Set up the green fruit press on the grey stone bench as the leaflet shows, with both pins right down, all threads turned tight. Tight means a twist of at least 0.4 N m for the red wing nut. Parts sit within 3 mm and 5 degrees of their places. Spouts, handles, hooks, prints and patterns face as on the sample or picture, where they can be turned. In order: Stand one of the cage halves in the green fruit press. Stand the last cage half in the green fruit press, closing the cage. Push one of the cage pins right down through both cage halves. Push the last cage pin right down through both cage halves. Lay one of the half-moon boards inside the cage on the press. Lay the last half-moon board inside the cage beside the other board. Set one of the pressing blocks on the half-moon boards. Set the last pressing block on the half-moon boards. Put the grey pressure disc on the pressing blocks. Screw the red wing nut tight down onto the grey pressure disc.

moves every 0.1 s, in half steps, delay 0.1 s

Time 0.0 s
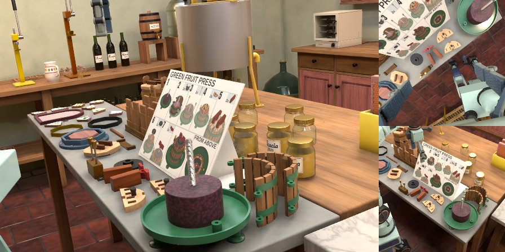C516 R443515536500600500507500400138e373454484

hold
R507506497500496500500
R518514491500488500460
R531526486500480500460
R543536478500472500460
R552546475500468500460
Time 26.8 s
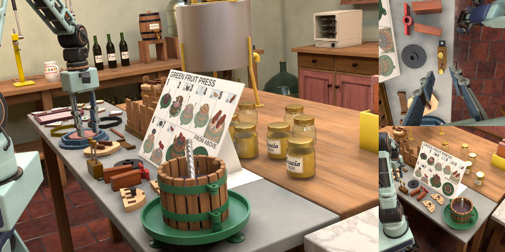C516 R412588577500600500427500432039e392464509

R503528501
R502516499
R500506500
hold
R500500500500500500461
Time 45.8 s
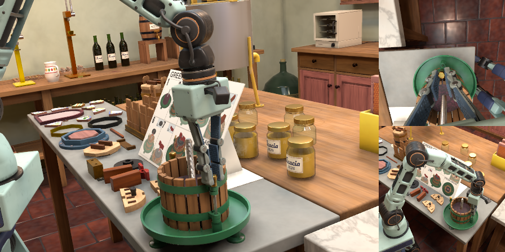C516 R502582452505600499423503436015e426465472

hold
R500502500502500499518
hold
hold
hold
hold
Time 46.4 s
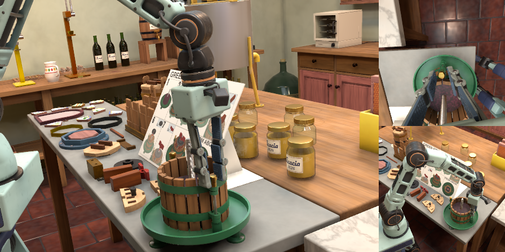C516 R502583452505600499423503436033e426465472

hold
R500490500
R500470500
R501460502498498501500
R500462506498494501500
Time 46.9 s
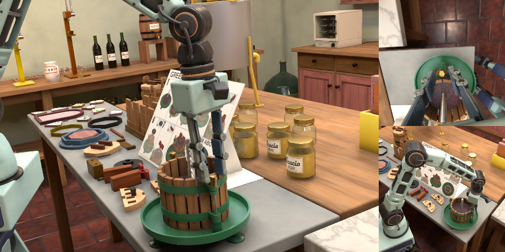C516 R502578452505600499423503436033e425464472

R504470520500486500503
R505474539500474500500
R504478565499460503500
R505482588497450503500
R504488602496446501500
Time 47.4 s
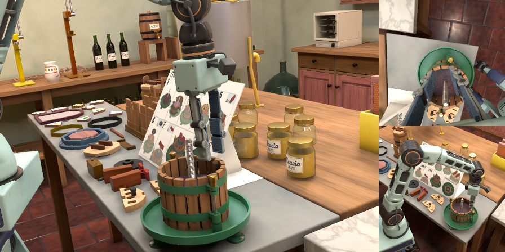C516 R503571463504600499441502419036e421462473

R498494604498448501500
R492502604499450503500
R490510603501454502500
R483518604501456502500
R475526600501458502500
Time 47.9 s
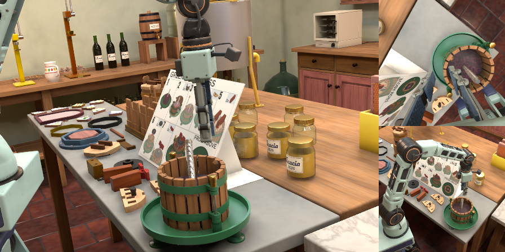C516 R502571491503600499484500401036e420463480

R469536594501462502500
R461544587501468502500
R452554579501470502500
R449560572500472500500
R445566561500476500500
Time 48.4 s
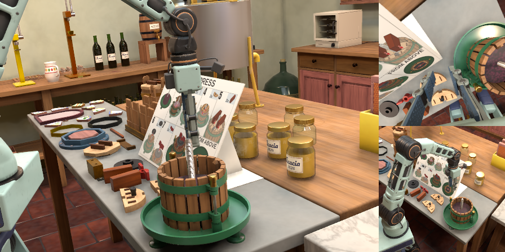C516 R491583515501600499517499402036e422465487

R440570550501480502500e502510532
R440572539501484502500
R443570529501488502500
R452558519501492502500
R466540511503494501500
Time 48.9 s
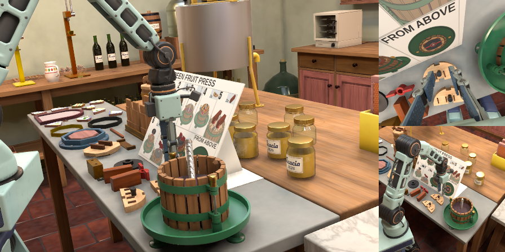C516 R476602527500600499533499406036e423468495

R479522506
hold
R498500501500500500500
hold
hold
R502514499
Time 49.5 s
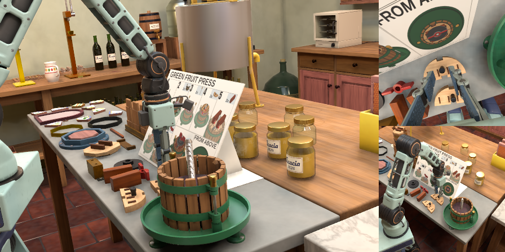C516 R472606528500600500535500406036e424469497

R502528499
R500532500
R500526500
R500516500
hold
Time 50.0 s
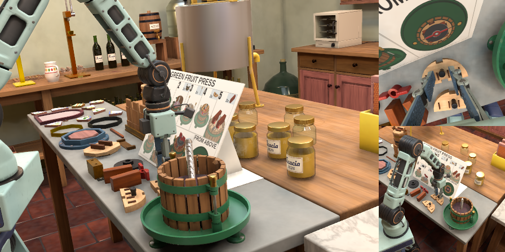C516 R472612528500600500535500406036e427472499

hold
R500498500500500500464
hold
hold
hold
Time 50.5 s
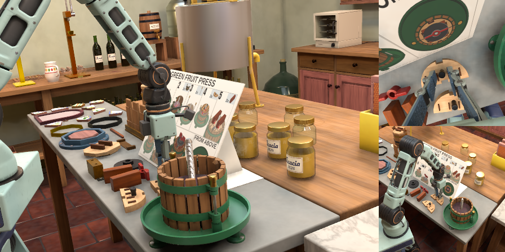C516 R472613528500600500535500406022e427472499

hold
hold
hold
hold
R504482499
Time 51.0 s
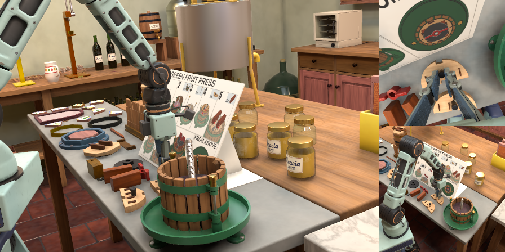C516 R472613528500600500535500406014e427472499

R510460498
R519436494500498500500
R532422489500496500500
R538414483498494501500
R543412478
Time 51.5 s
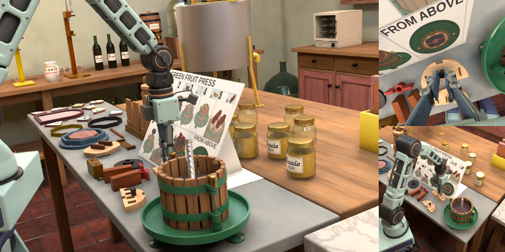C516 R476600527500600500536500407013e423467494

R547414473500496500500
R549418467500496500500
R550424458500496500500
R553432449500496500500
R552444436500496500500
